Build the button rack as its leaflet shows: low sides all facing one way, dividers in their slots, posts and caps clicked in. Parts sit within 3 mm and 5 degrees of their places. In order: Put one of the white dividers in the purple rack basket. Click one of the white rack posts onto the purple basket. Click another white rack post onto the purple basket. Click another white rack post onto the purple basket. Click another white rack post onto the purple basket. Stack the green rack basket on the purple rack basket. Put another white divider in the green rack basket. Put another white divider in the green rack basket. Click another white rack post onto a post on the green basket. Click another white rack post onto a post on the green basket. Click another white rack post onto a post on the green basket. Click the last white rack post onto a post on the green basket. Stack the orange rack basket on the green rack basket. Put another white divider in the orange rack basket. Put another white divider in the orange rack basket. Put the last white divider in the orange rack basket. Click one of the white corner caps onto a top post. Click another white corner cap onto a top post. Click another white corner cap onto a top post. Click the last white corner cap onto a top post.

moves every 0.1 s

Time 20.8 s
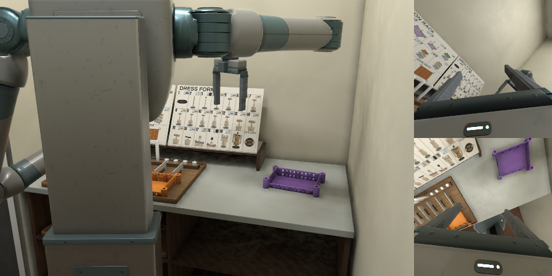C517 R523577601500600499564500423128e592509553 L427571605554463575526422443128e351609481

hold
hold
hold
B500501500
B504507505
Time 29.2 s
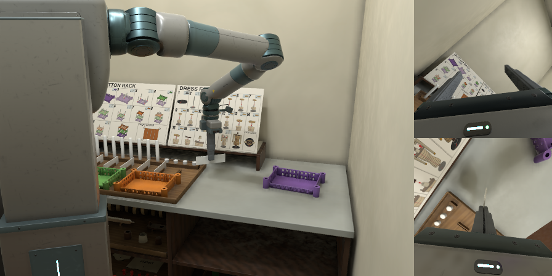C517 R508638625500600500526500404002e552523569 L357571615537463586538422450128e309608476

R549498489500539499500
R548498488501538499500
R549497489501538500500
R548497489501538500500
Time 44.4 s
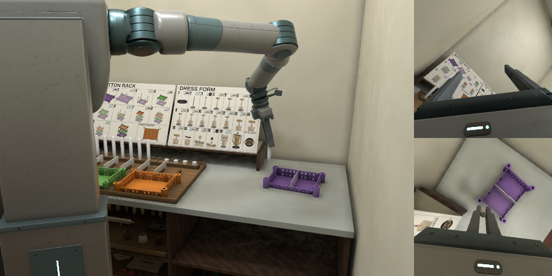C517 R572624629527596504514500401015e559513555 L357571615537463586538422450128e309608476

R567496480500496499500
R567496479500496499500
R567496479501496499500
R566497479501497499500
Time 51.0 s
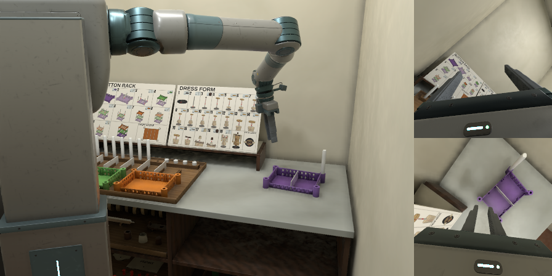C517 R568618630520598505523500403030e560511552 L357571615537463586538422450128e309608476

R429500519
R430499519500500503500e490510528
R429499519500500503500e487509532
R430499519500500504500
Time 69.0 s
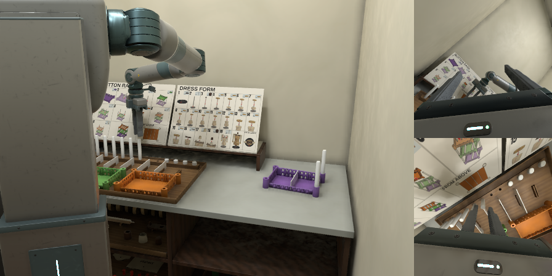C517 R423624671500600500555500417030e488537619 L357571615537463586538422450128e309609476

hold
hold
R500505499500499500500
R500512499
R500524499
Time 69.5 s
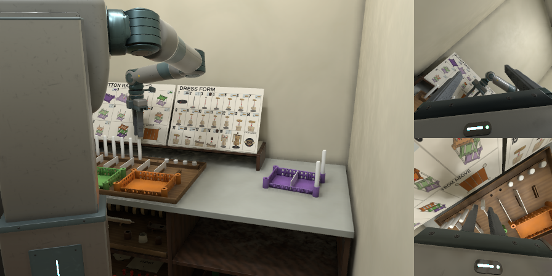C517 R424625671500600500555500417030e488537619 L357571615537463586538422450128e309609476

R500532499
R500536498
R500532498
R500523499
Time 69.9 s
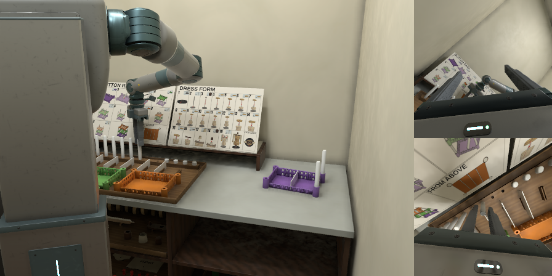C517 R424637671500600500556499417030e485543618 L357571615537463586538422450128e309609476

R500513499
R500505499
hold
R500500499
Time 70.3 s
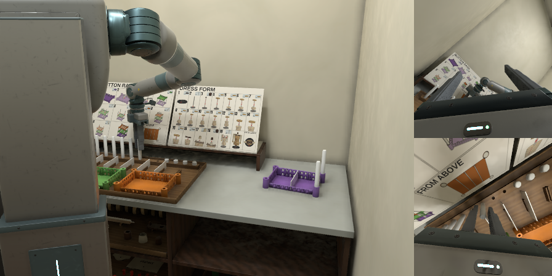C517 R424640671500600500556500417030e484545617 L357571615537463586538422450128e309609476

R500499499500500500470
hold
hold
hold
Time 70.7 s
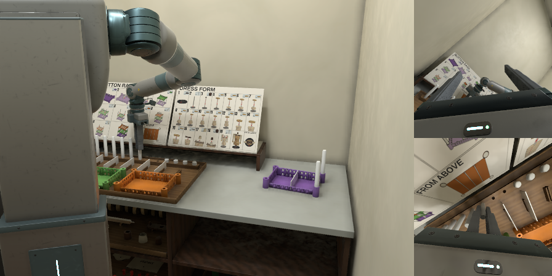C517 R424640671500600500556500417015e484545617 L357571615537463586538422450128e309609476

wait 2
R500491499
R500482499
R500468499
R504459498
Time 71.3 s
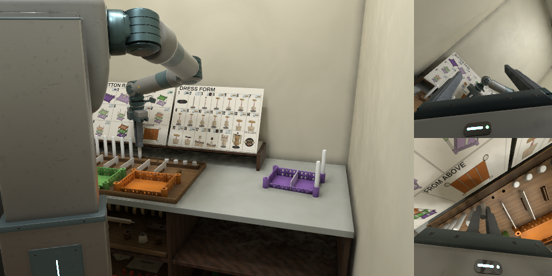C517 R424636671500600500556500417015e485543618 L357571615537463586538422450128e309609476

R518459492
R535466484
R551479478
R561489475
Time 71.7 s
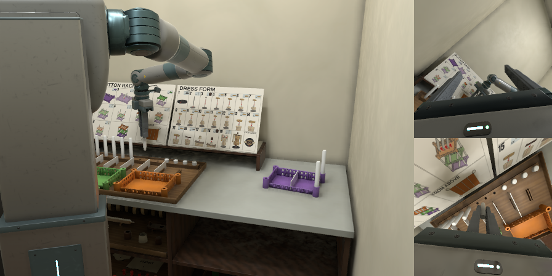C517 R433624667500600501556500417015e498536615 L357571615537463585538422450128e309609476

R565496474
R566498474
R566499475
R566498476
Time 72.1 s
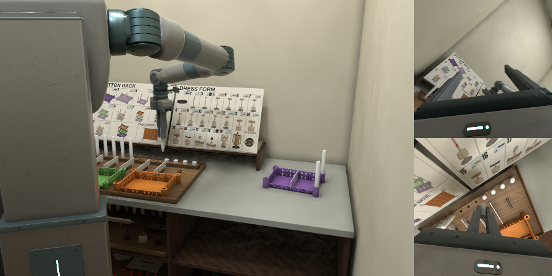C517 R452624660500600500556500417015e517533606 L357571615537463585538422450128e309609476

R567498477
R568498477
R568498478
R567498479
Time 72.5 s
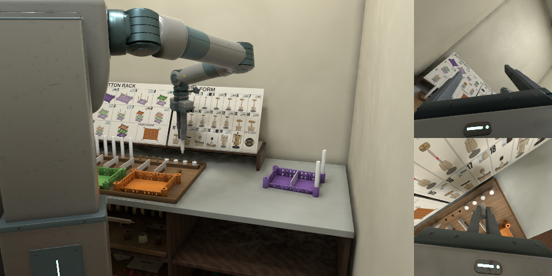C517 R478623652500600500556500417015e533530593 L357571615537463585538422450128e309609476

R567498480
R567498481e532483463
R568498482e529482464
R569498483
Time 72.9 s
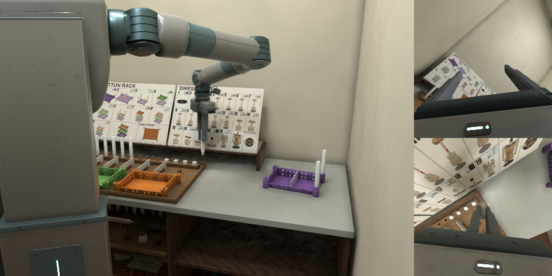C517 R497623647500600500556500417015e544524581 L357571615537463586538422450128e309608476

R569498483
R569498484
R569498485
R569498486
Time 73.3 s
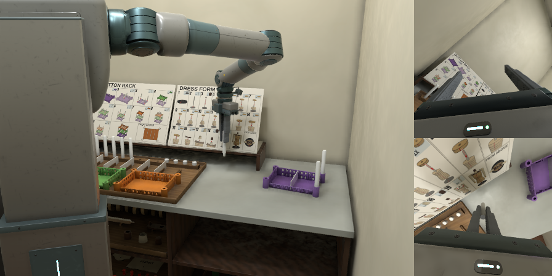C517 R524623642500600500556500417015e552520570 L357571615537463586538422450128e309608476

R569498487
R569498488
R569497489
R569498489501501499500
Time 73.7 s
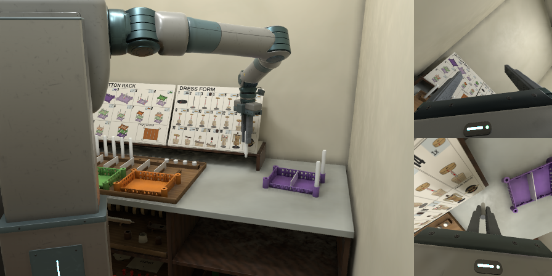C517 R544623638500600499556500417015e556517563 L357571615537463586538422450128e309608476

R565500491
R560503491
R550507493
R539509495
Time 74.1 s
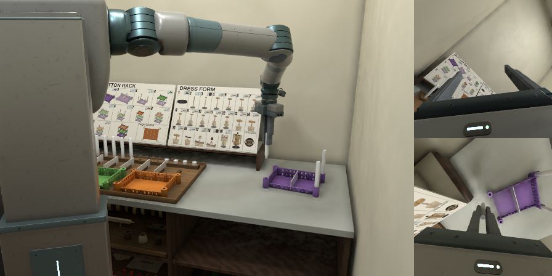C517 R568624636500600500555500417015e556517561 L357571615537463586538422450128e309608476

R527509497
R518506497
hold
R504500498
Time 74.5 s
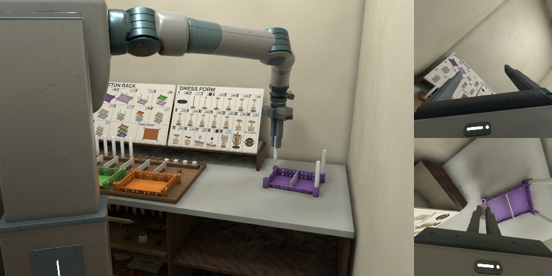C517 R575627635500600500555500417015e556519562 L357571615537463586538422450128e309608476

R500499499
hold
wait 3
R498498499
hold
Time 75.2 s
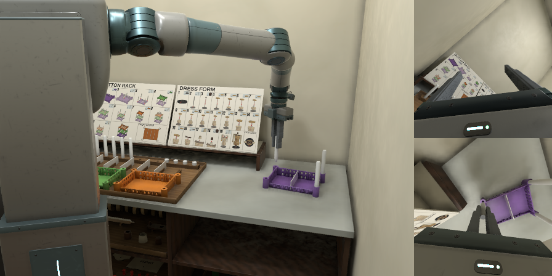C517 R576627635500600500555500417015e555519562 L357571615537463586538422450128e309608476

hold
hold
R500505499
R500512499
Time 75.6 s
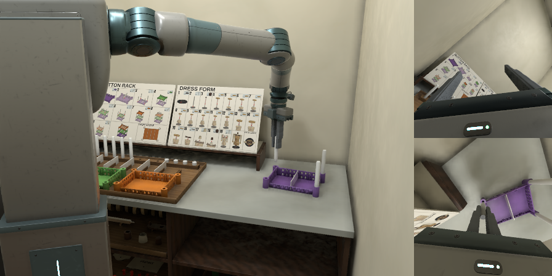C517 R576628635500600500555500417015e555519562 L357571615537463586538422450128e309608476

R500515499
R500514499500500500500
R500513498
R499513498
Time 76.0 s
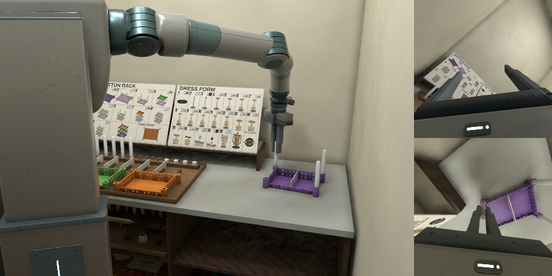C517 R576633635500600500555500417015e554522565 L357571615537463586538422450128e309608476

R499513499500500500500
R499513499e494506510
R500511499e495507510
R499510499
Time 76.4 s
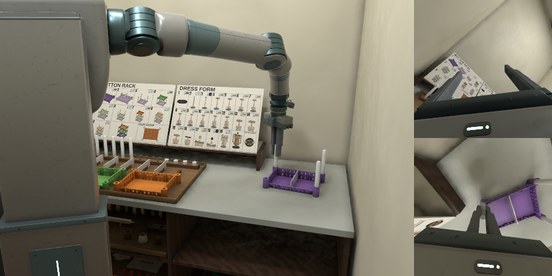C517 R576636635500600500555500417015e553523567 L357571615537463586538422450128e309608476

hold
hold
R499503499
R499497499
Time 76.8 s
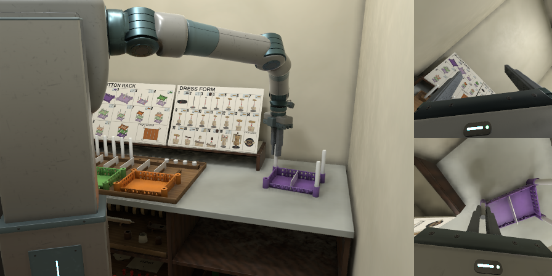C517 R576636635500600500555500417015e553524567 L357571615537463586538422450128e309609477

R499494499
R499493499
hold
hold
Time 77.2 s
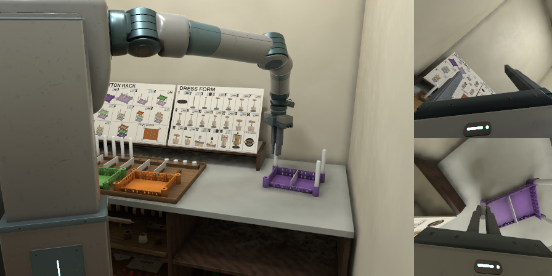C517 R576635635500600500555500417015e553523566 L358571615537463586538422450128e309609476

hold
hold
hold
hold
hold
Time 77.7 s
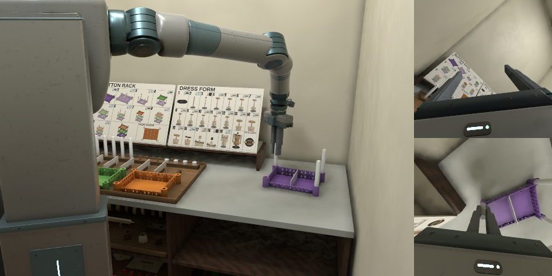C517 R576635635500600500555501417015e554522566 L357571615537463586538422450128e309609476

hold
R500501498
R500504498499500500515
hold
hold
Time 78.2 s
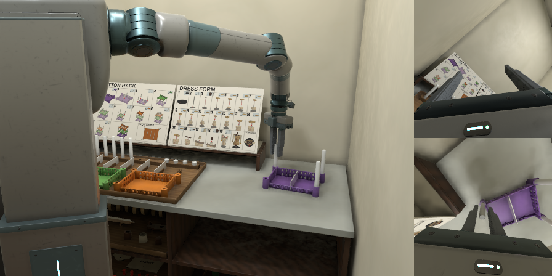C517 R576636635499600500555500417030e553523566 L357571615537463586538422450128e309609476

hold
hold
hold
R499491499
R499481500
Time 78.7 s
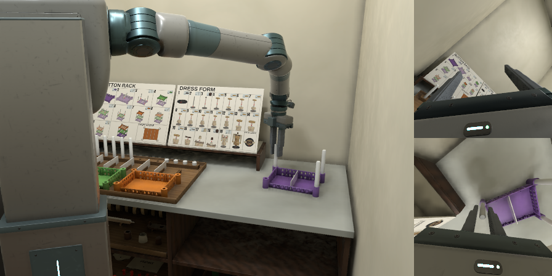C517 R576635635500600499555500417030e553523567 L357571615537463586538422450128e309609476

R499468499
R496459499
R483457503500499500500
R467462507500498500500
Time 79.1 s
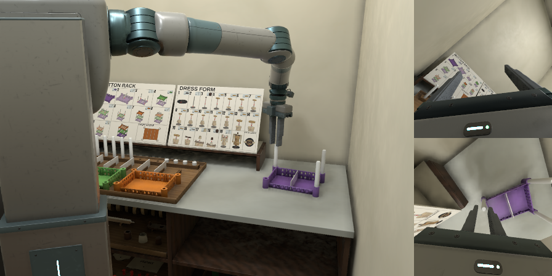C517 R573623636500600500556500417030e556518562 L357571615537463585538422450128e309609476

R449474512500497500500
R439487514500496500500
R432495515500496500500
R431499516500495500500
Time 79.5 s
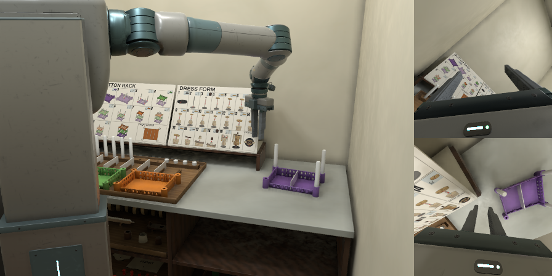C517 R556618640500600500559500419030e556516562 L357571615537463586538422450128e309609476

R430499516500496500500
R430499516500496500500
R430499516500496501500e486508526
R430499516500495501500e484508528
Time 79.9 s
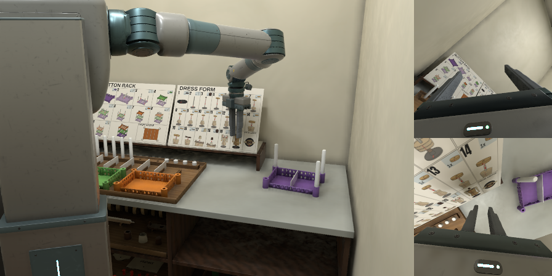C517 R530619646500600500563499422030e552519569 L357571615537463586538422450128e309609476

R431499515500495501500e482508530
R431500515500495500500
R430499516500496500500
R430499516500496500500
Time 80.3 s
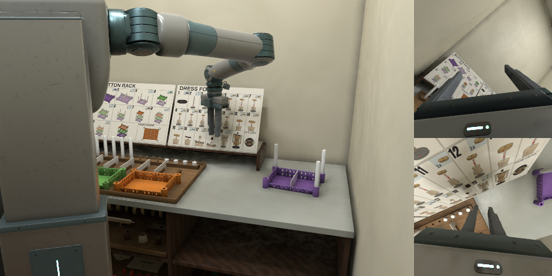C517 R507619651500600500567499426030e546522579 L357571615537463586538422450128e309608476

R430499516500496500500
R431499516501496500500
R430499516501496501500
R431499516501496501500e463511537
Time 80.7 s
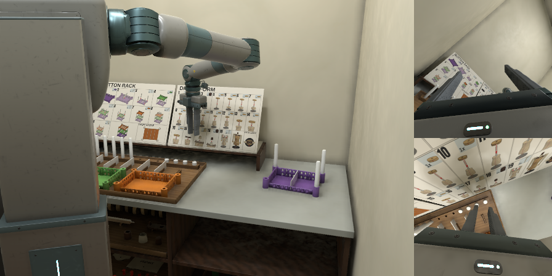C517 R484619657500600500570500429030e536527591 L357571615537463586538422450128e309608476

R430499516500495500500e459509538
R431499515500495500500e456508538
R430499516500496500500
R431499516500496500500
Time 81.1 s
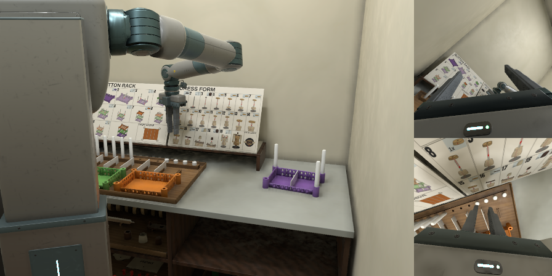C517 R461619662500600500574500433030e522530603 L357571615537463586538422450128e309609476

R430499516500496500500
R431499516501495500500
R430499516501496500500
R431500515501496500500
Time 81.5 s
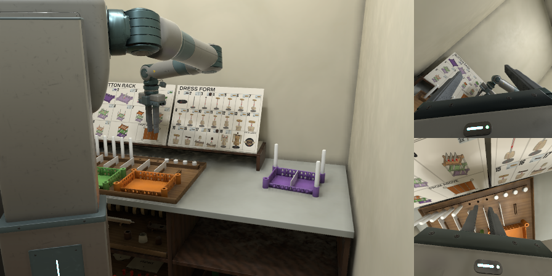C517 R438619668500600500577500436030e504533614 L357571615536463586538422450128e309609476

R435502514501496500500
R442505513501496500500
R452508511
R461509508500498501500
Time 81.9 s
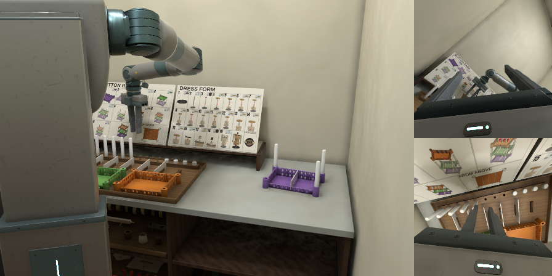C517 R419621672500600500580499439030e485535620 L357571615536463586538422450128e309609476

R472509505500498501500
R482506503
R491503501501499500500
R496501500
